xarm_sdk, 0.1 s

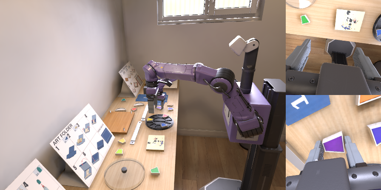R 609 -346 22, 0 1 -100, -98 20 0, 48. L 549 208 319, 0 0 -100, 0 -100 0, 94. Base. Camera 357 1144 816, 23 -88 -41, -97 -23 -6
right.set_servo_cartesian([609.3, -346.4, 21.9, -179.8, 0.4, -101.3])
right.set_gripper_position(432)
left.set_servo_cartesian([549.1, 207.6, 318.6, -180.0, 0.0, 0.0])
left.set_gripper_position(850)
base.move(0.0, 0.0, 0.0)

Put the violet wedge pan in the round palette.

right.set_servo_cartesian([608.6, -346.4, 21.7, -179.8, 0.3, -101.3])
right.set_gripper_position(286)
left.set_servo_cartesian([548.8, 207.7, 318.8, -180.0, 0.0, 0.0])
